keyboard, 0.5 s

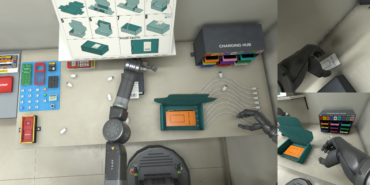R 482 1007 87, -65 76 -1, -1 0 100, 26, tips 15 27 124, 21 67 125, 4 67 125, -13 68 122, -28 70 109. L 0 1122 421, -1 100 -4, -15 -4 -99, 66, tips 15 -7 125, 21 -87 126, 3 -87 125, -12 -88 121, -27 -87 110. Base. Camera 1984, 0 98 22, 100 0 0

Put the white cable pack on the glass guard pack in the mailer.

L> d1 f20 w1
